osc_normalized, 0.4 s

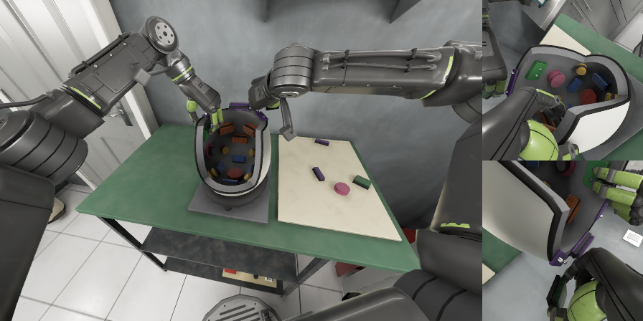R 548 -231 296, 62 -67 -41, 57 74 -34, 21, tips 15 22 124, 14 71 125, 6 45 63, -10 43 56, -22 41 51. L 547 -21 246, 24 8 -97, 47 86 19, 27, tips 17 -23 124, 27 -66 125, 9 -64 125, -10 -42 56, -22 -42 51. Base. Camera 104 -21 501, 71 -18 -68, -24 -97 0

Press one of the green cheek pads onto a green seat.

[-0.144, 0.343, 0.027, -0.622, 0.196, 0.430, 0.87, -0.003, -0.031, 0.012, -0.001, 0.027, 0.008, 0.000, 0.000, 0.000, 0.000, 0.000, 0.000, 0.000, 0.000, 0.000, 0.000, 0.000, 0.000, 0.000, 0.000, 0.000, 0.75, 0.000, 0.000, 0.000, 0.000, 0.000, 0.000, 0.000, 0.000, 0.000, 0.000, 0.000, 0.000, 0.000, 0.000, 0.000, 0.000, 0.000, 0.000]
